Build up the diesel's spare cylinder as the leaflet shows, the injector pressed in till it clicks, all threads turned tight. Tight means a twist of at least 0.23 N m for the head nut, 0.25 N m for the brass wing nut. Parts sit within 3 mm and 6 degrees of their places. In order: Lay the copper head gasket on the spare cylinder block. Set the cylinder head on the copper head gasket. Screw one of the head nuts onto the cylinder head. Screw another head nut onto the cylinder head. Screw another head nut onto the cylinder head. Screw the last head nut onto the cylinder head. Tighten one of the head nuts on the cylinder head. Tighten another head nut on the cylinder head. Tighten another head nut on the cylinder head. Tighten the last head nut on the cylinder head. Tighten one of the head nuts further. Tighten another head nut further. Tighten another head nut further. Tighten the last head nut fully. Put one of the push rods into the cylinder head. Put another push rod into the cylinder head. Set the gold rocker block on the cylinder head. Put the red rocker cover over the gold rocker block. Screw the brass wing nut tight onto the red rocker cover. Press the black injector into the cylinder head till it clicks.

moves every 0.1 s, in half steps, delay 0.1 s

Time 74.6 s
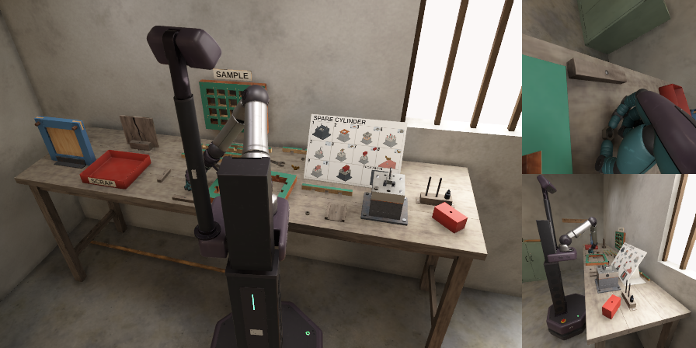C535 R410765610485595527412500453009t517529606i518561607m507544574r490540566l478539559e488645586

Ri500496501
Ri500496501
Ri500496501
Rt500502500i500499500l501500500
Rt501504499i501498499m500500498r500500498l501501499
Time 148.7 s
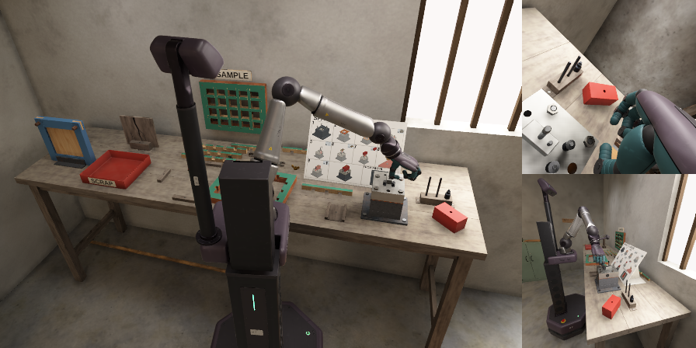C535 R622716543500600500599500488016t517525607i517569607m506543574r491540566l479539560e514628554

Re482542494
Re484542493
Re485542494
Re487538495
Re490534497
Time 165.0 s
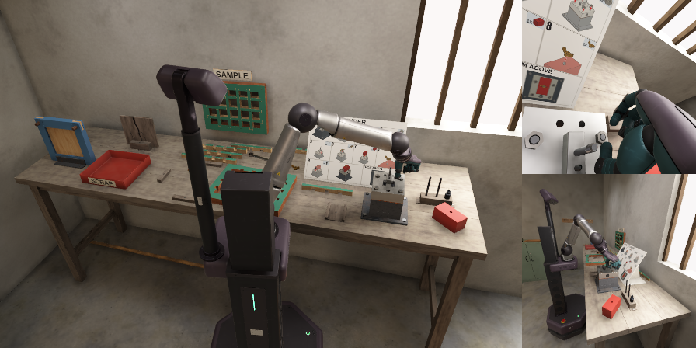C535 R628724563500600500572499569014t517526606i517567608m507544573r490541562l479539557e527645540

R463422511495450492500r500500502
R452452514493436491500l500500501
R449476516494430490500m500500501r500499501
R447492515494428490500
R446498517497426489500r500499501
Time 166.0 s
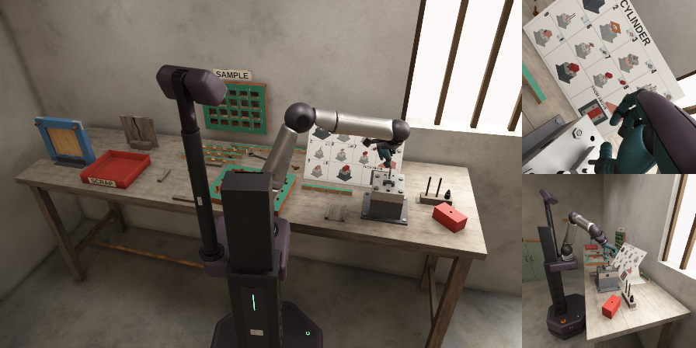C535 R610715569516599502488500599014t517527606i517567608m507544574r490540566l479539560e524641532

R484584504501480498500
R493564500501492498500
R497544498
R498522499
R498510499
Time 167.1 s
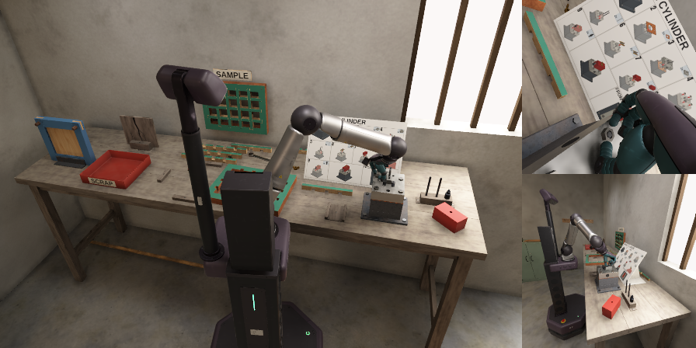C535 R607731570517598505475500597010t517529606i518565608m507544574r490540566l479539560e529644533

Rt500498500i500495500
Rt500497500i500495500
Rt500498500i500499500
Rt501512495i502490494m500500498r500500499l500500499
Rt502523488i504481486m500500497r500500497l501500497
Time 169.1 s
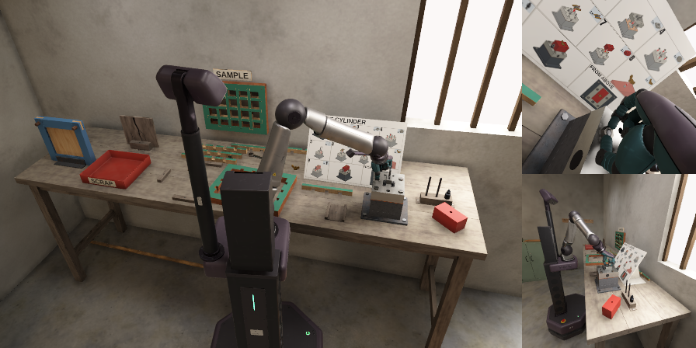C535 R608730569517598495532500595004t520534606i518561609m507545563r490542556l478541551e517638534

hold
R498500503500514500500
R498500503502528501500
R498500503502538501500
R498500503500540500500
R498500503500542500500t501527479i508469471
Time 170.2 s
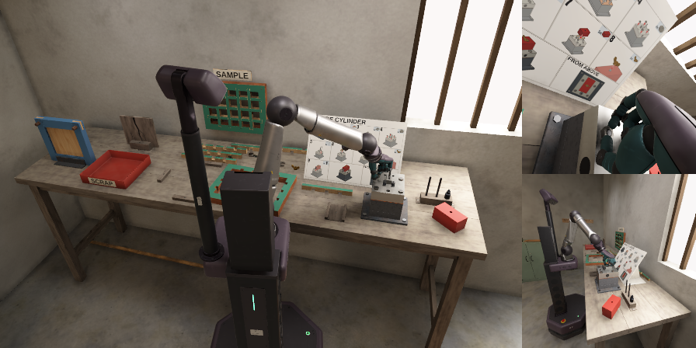C535 R607730569514598489563500577004t519534606i518561609m507545563r490543556l478542551e510637537

hold
R500500504500494500500t500516491i504481488
R500500504500490500500t500499500i500499500
R498500503500486500500t500498500i500502500
R499500502500486500500t500496501i499505500
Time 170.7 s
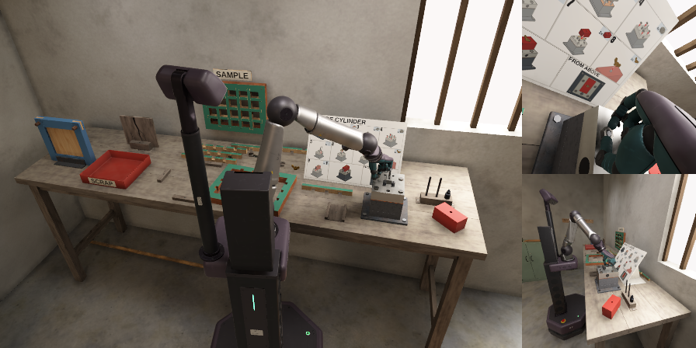C535 R608730569514598489561500579005t519533606i518561609m507545563r490543556l478542551e510637537

Rt499494501i499507500m500499503r500499502l500499501
R500498500500494500500t499494501i500505499m500499507r500497503l501498505
R498482499t499497499i500502499m500498507r500499505l500499503
R497466498502496501500t499500499i500500499m500500506r500499503l501498503
R495452492503484499500i500499500m500500504r500500502l501498503
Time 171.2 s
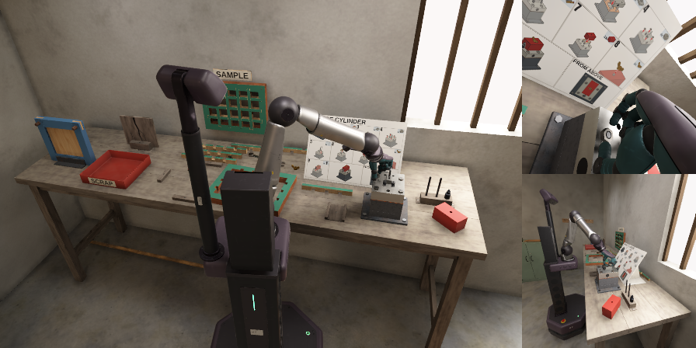C535 R608729570515598490556500583014t518526607i517568608m507543570r490541560l478540555e511637536

R493452484500468500500m500500503r500500502
R491464476500450500500r500500502
R491476472500440500500r500500502l500500502
R490488471500432500500m500500501r500500502e538510488
R491490469500430500500r500500502e544514493
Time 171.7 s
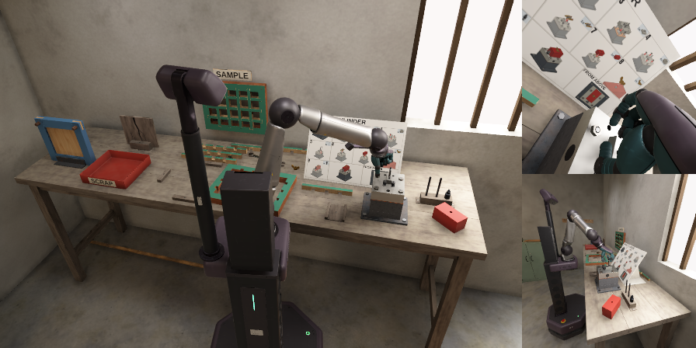C535 R606721566517598495530500596013t517527606i517567608m507543574r490541563l479538558e512636531

R488492470500428500500r500500502l500501501
R489492468502430501500
R489492468502430501500
R489492468502430501500r500499501
R489492468500430500500
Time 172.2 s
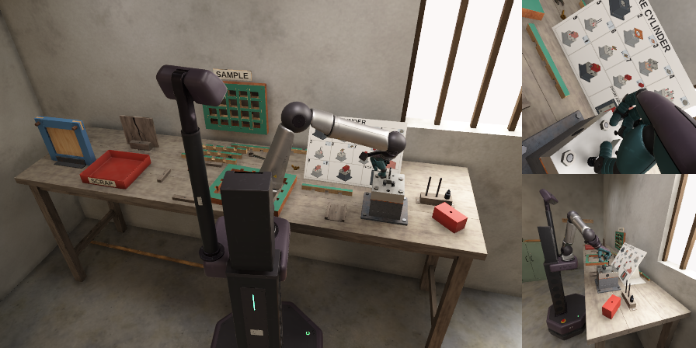C535 R604720560517598504478500597013t517527606i517567608m507543574r490541566l478539560e521639529

R488492470500430500500
R490492471500430500500
R490496471500430500500
R490510471500432500500
R490526473499436502500
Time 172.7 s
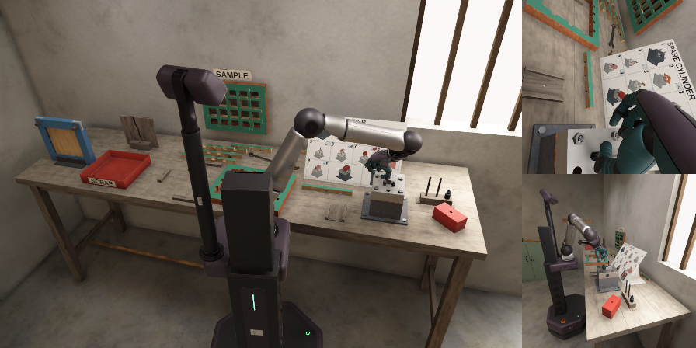C535 R602719554513598513432500573013t517527606i517567608m507543574r490540566l478539560e531644528

R493546480499454502500
R496558488499472502500
R496554495
R497540498e510510511
R498522499
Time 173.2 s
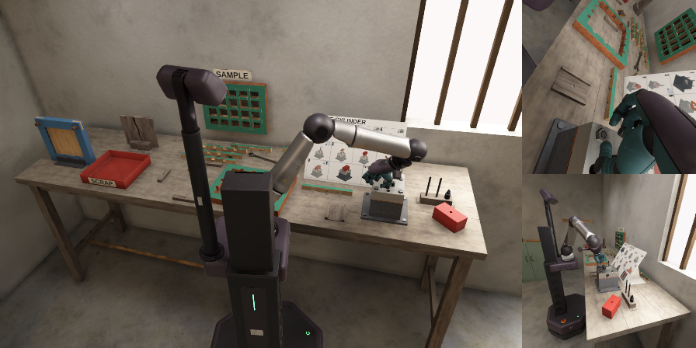C535 R601729551509598515415499552013t517527606i517567608m507543574r490540566l478539560e539649528

hold
hold
hold
Rt500505500i500495500
hold
Ri501495500
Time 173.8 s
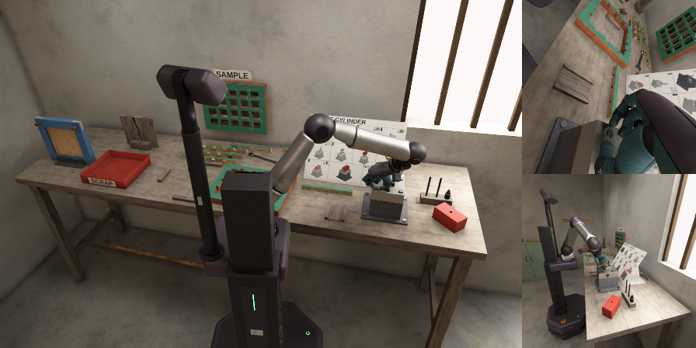C535 R601731551509598515415500552009t517529607i518564608m507543574r490540566l478539560e540650530

Rt500502500i501495500
Rt500499500i501495500
Rt501503498i501494497m500500499r500500499
Rt502517490i503484488m500500497r500500497l501500498
Rt504527482i506475479
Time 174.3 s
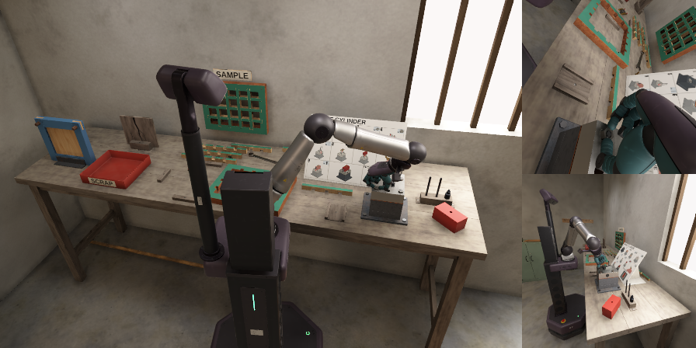C535 R601730551509598515415500552004t518532606i519560608m507543574r490540566l478539560e540650530

R497498498500502500500t504529479i506473476m500500497r500500497l501500497
R497500498500514500500t504531478i506470475m500500497r500500497
R498500499500530500500t505531477i507470474m500500497r500500497l500500498
R498500499501540498500m500500497r500500497l500500498
R498500499501544498500m500500497r500500497l500501498
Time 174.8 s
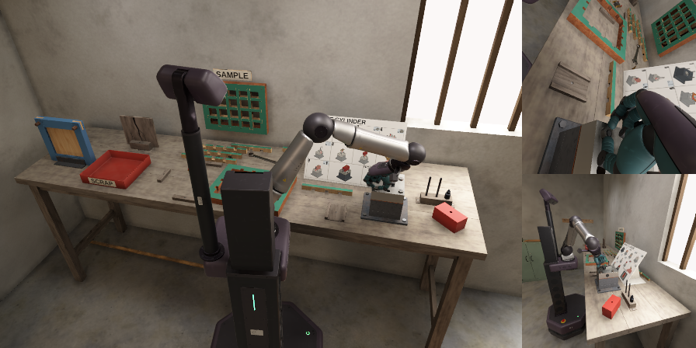C535 R601730551510599514421500561003t517534606i518561608m507543569r490540561l479539556e539649529

R496500500500544500500
R496500500500544500500m500500497r500501498l500501498
R496500500500544500500
R496500500500544500500
R496500500500544500500m500501498r499501499l500501498
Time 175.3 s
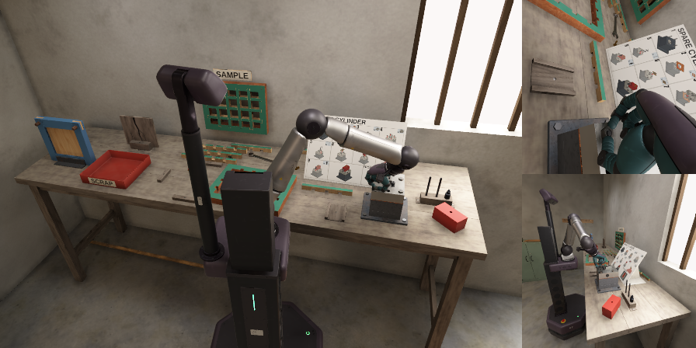C535 R601730550515598510444500583003t517534606i518561609m507543564r491540558l479541553e533645528

R496500500500544500500
R496500500500546500500
R496500500500542500500m500501500r500501499
R496500500500530500500
hold
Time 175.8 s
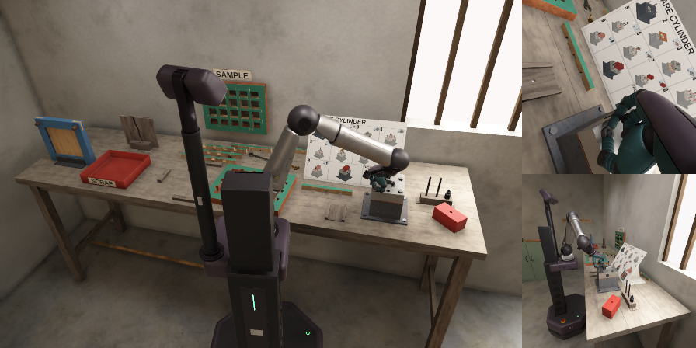C535 R602730550517599505473500596003t517534606i518561609m507545563r490542556l478542551e526641527

hold
R497500501501502498500
hold
hold
hold
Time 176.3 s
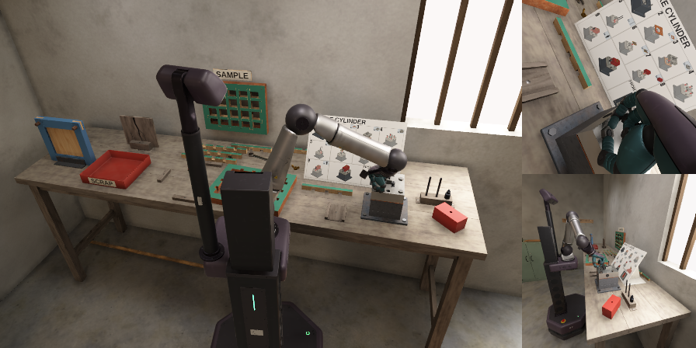C535 R602730550517598504477500597004t517534606i518561609m507545563r490542556l478542551e524640527

R497500501500514500500
R496500500500528500500
R496500500500538500500
R496500500500542500500
R496500500500542500500
R496500500500542500500
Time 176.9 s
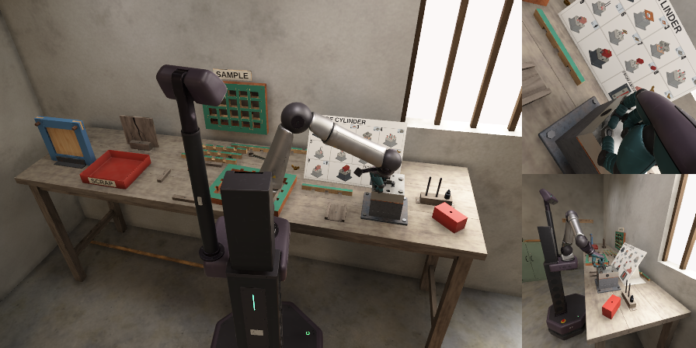C535 R602730550518598501495500600004t517534606i518561609m507545563r490542556l478542551e520638527

R496500500500542500500
R496500500500544500500
R496500500500544500500
R496500500500542500500
R497500501500528500500
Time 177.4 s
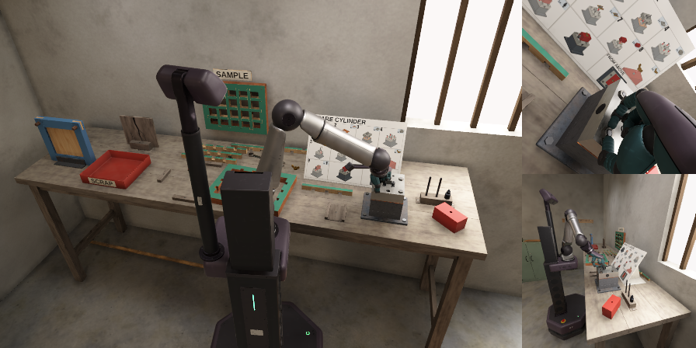C535 R601730549517598496527500596003t517535606i518562609m507545563r490542556l478542551e513635526

hold
R497500501500506500500
hold
hold
hold
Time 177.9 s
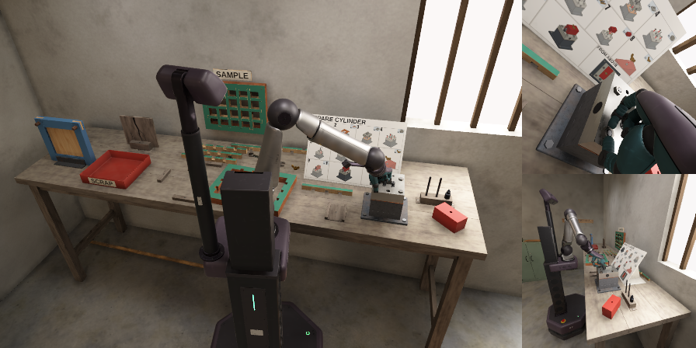C535 R601730549516599494538500592003t517535606i518562609m507545563r490542556l478542551e510634526

R497500501500494500500t503516490i504481488
R497500501501486498500t501500500i500499500
R497500501500482500500t500498500i500502500
R497500501500482500500t500495501i500505500e512506507
R499500502500486500500t500493501i500507499m500499503r500499502l500499501
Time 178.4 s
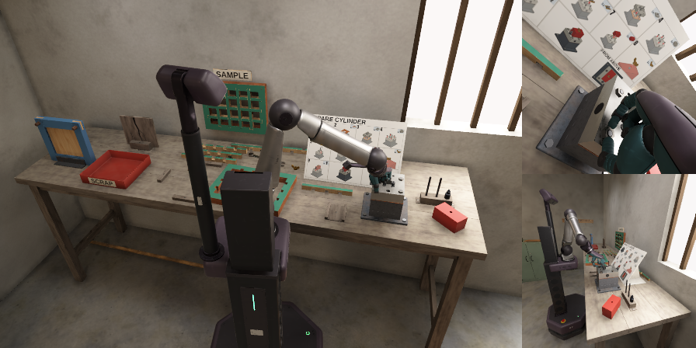C535 R601731549516599495531500595006t516533606i518563609m507545563r490542556l478542551e512634526

R500496500t501494500i500504499m500499507l501497503
R499482497500496500500t501497499m500498507r500499506l501498505
R502462497i499499500m500500506r500499504l500499503
R513436494501500503500t500501500m500500504l500500502
R532418489501502505500i500499500m500500503r500500502l500501503
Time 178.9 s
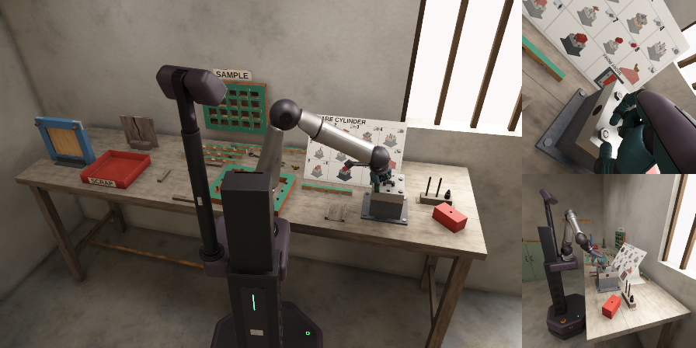C535 R601727549517599496526500597014t517526606i517567608m507543571r490540562l478539555e512635527

R566422479503504514500r500500502
R595444470506506522500r500500502l500500502
R603496468506506525500r500500502l500500501
R591542473507504520500r500500502
R560572482506504513500r500500502l501500501
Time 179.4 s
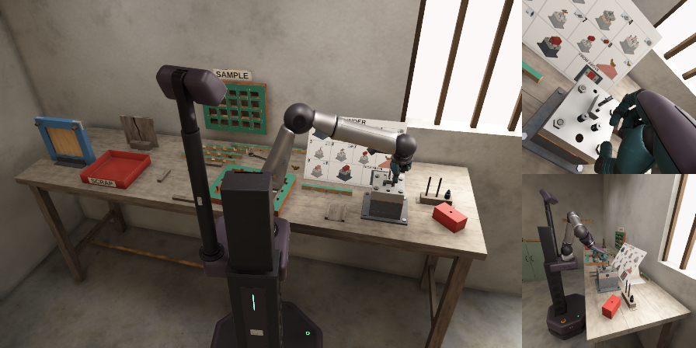C535 R617716545504600498529500596012t517527607i517567608m507543574r490540565l478540558e523640528

R528576491
R507562497
R498544499
R497526498498500499500
hold
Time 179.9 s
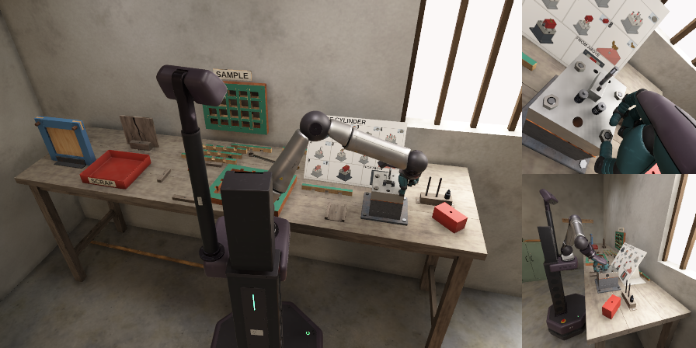C535 R622730543500600501531499595012t517527607i517567608m507543574r490540566l479540559e536647529

hold
hold
hold
R498480499
R498462499500494500500
R498454499500478500500
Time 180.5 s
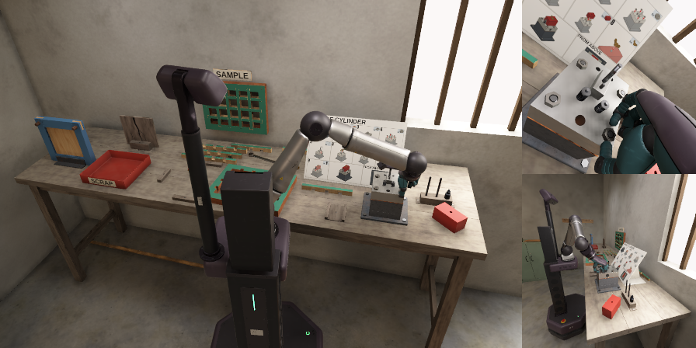C535 R622730543500600500531500595012t517527607i517567608m507543574r490540566l479540559e536647529

R498464499500460500500e524516495
R499494502500452500500
R499520502500454500500
R499536502500468500500
R497534501
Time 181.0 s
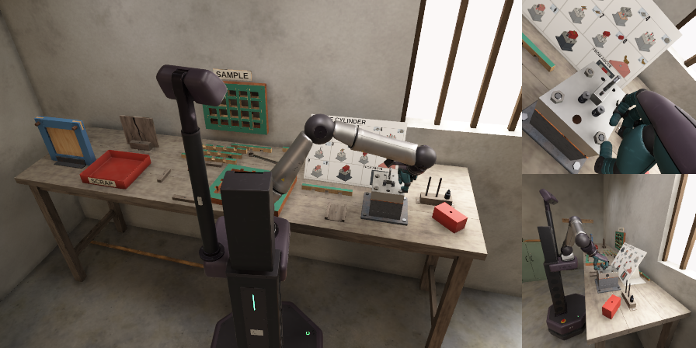C535 R622726543500600500506500600012t517527607i517567608m507543574r490540566l479540559e541651528

R498522499
hold
hold
hold
hold
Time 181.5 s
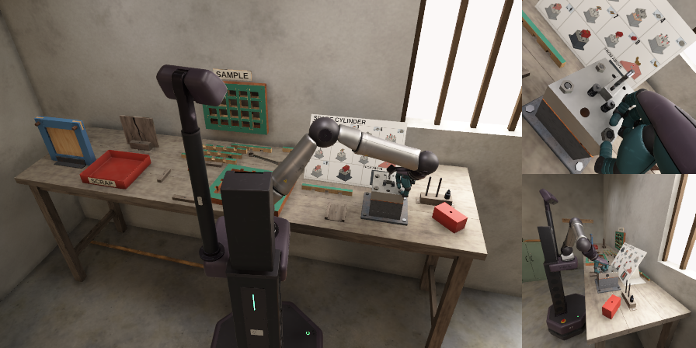C535 R622731544500600500499500600012t517527607i517567608m507543574r490540566l479540559e543653528

Rt500505500i500495500
hold
Ri500495500
Rt500497500i501495500
Ri501495500
Rt500499499i500499499
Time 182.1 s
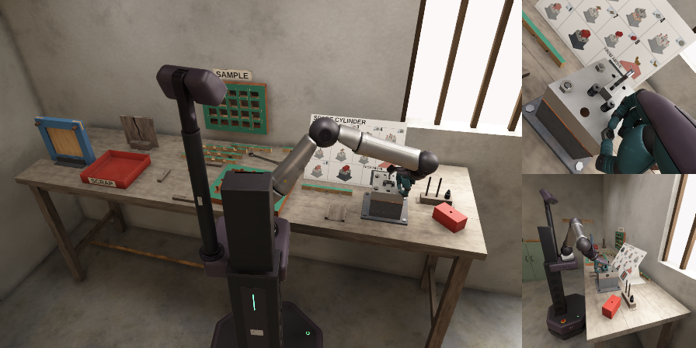C535 R623731544500600500499500600007t517530607i518560608m507543574r490540566l479540559e543653528

Rt501513494i502489493m500500499r500500498l500500499
Rt503525486i505479484m500500497r500500497l500500497
Rt505531480i507473477r500500497
Ri507472476m500500497r500500497l501500498
R497500501500508500500t505531478i508470474m500500497r500500497l501501498
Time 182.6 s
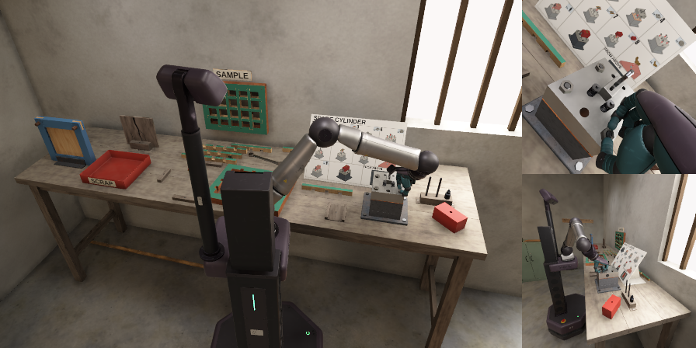C535 R623730543500600500499500600004t518532606i518560608m507543571r490540563l479540557e543653528

R497502501502522501500t504530478m500500497r500500497l501501498
R497502501502534501500i508469473m500500497r500500497l500500498
R497504501500542500500m500500497r500500497l500500498
R497504501500544500500
R499504502500546500500m500500497r500501498l500501498
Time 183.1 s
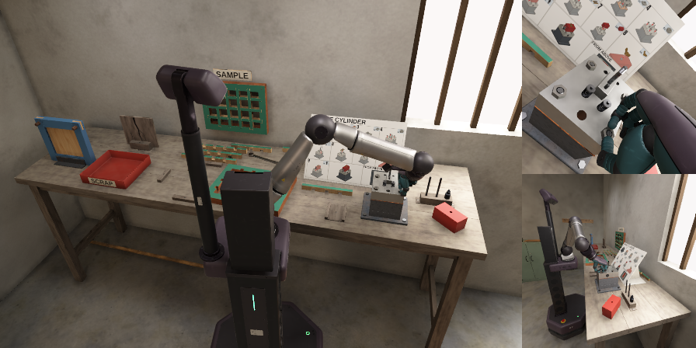C535 R623730543500600500518500598003t518534606i518561609m507543566r490540559l479540553e540650528

R499504502500538500500
R499504502500524500500
Rm500501499r499501499l500501499
hold
hold
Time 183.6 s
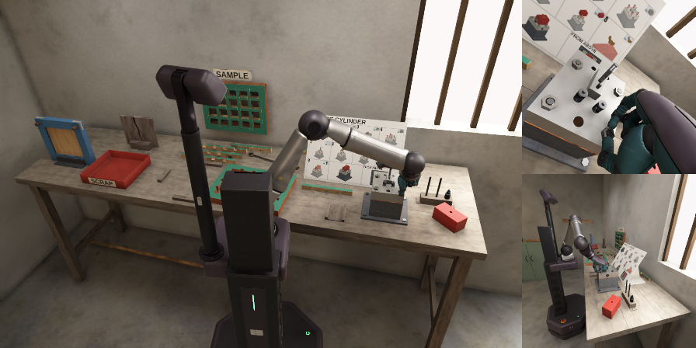C535 R622730543500600501537499593003t517534606i518561609m507544563r490541557l478542551e535647529

R498504503500516500500i508468472m500501500r500502499
R499504502500530500500
R499504502500540500500
R499504502500542500500
R499504502500544500500
R501504503500544500500e470488524
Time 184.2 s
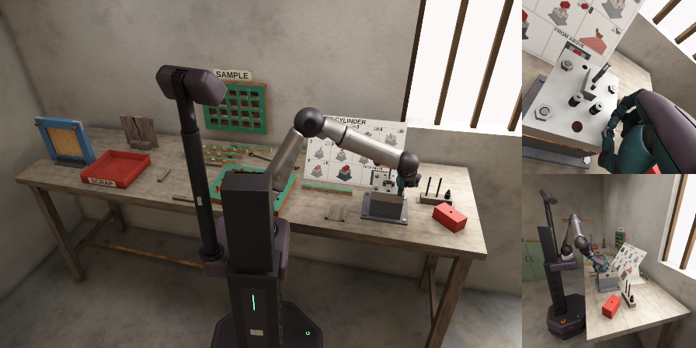C535 R622730543500600501553499585004t516534606i518562609m507545563r490543556l478542551e531644531

R501504503499544502500
R502504501499542502500
R502504501500532500500
hold
hold
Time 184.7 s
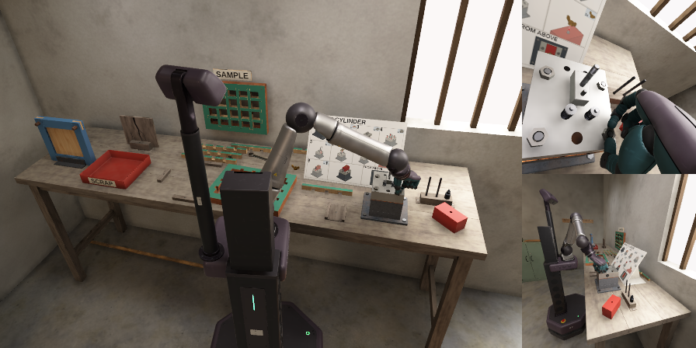C535 R622730543500600501575500567004t513534606i519562609m507545563r490543556l478542551e525642535

hold
hold
R503504502500490500500t505516490i503480488
R503502502500480500500t501500500i500499500
R503502502499472502500t500498500i500502500
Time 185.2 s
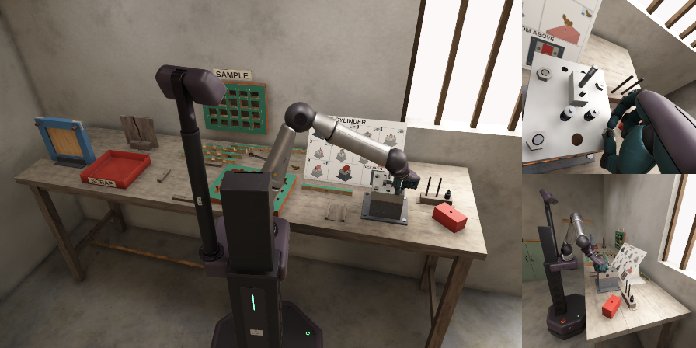C535 R622730543501600501574499567005t514534607i519562609m507545563r490543556l478542551e525642535

R502502501500472500500t499496501i499505500
R502502501500478500500t500493501i499507500m500499503r500499502l500499501
R499498502500486500500t502494501i499504499m500499507r500497503l501498505
R498482499t503497499i499501499m500498507r500498506l500499503
R497466501500494500500t503500499m499500506r500499504l500499505
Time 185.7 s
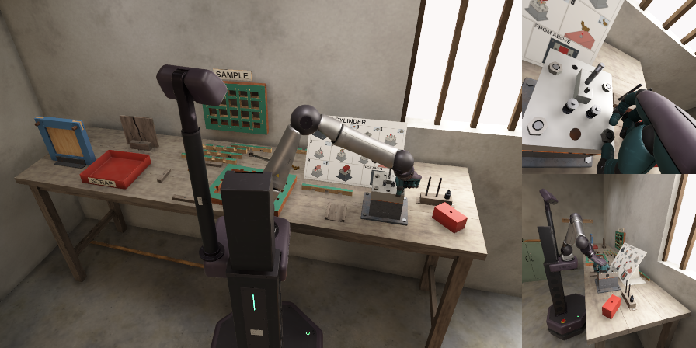C535 R623731543500600500562500578014t515526608i518568608m507544568r490541558l479540554e529643533

R500454507500484500500t502501499m499500504l500499504
R503450518500470500500m500500503r500500502
R507462527500452500500m500500502r500500502l501499502
R509474536500440500500r500500502l501500501
R510486538500434500500r500500502l501500501
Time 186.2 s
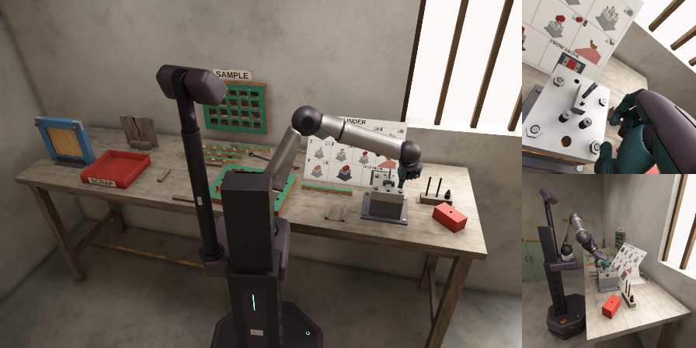C535 R623722547500600500546500589013t517527606i517567608m506543574r490540563l479539559e530644532

R510488541500430500500r500500502l500500501
R509488543501430498500r500500502
R510488541500430500500
R510488541500430500500
R510492541500430500500
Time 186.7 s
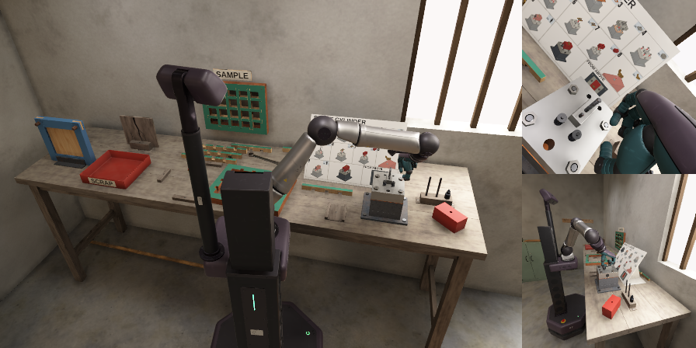C535 R626719556500600500496500600013t517527606i517567608m506543574r490540566l478539560e543653531

R509508540502432501500
R508526537502438501500
R505546526500456500500e549572515
R502556515500476500500e527546516
R499552506500490500500e511524513
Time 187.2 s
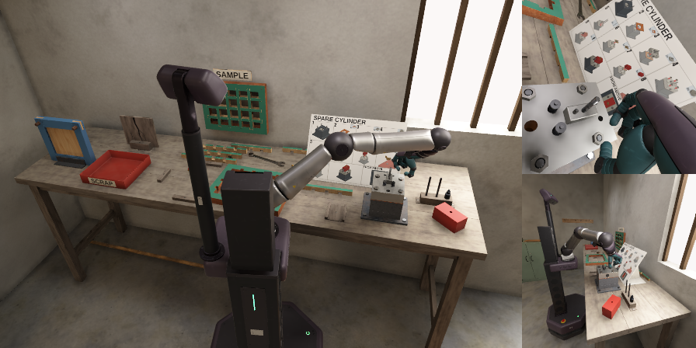C535 R629724564500600500454500589013t517527606i517567608m506543574r490540566l478539560e557669532

R497538501
R498522499
hold
hold
hold
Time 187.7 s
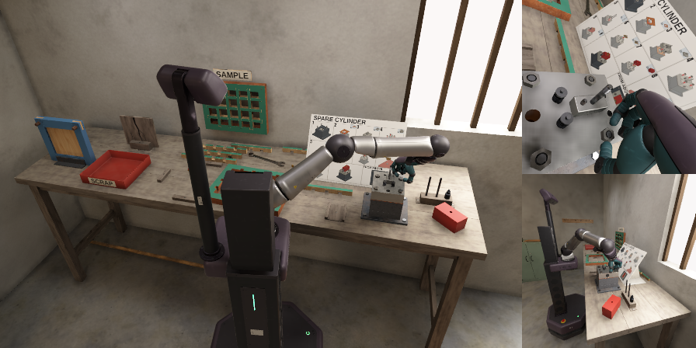C535 R629731564500600500451500587013t517527606i517567608m506543574r490540566l478539560e558672533

R497498498t501505500i501495500
hold
Rt500504500i500495500
Rt499498500i500495500
Rt500497500i501495500
Rt500497500i501494500
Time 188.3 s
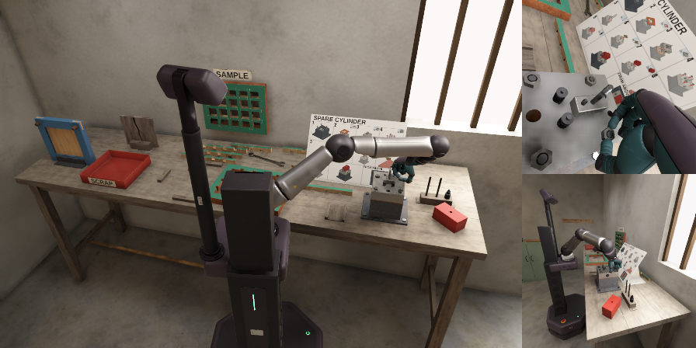C535 R628731564500600500451500587007t517530606i518561608m506543574r490540566l478539560e558672533

Rt501505498i501494497l500500499
Rt502519491i503484488m500500498r500500498l500500498
Rt504529483i506476479m500500497r500500497l501500497
Rt504531479i507473475m500500497r500500497
R497500498500502500500t504532477i507470473m500500497r500500497l501501497
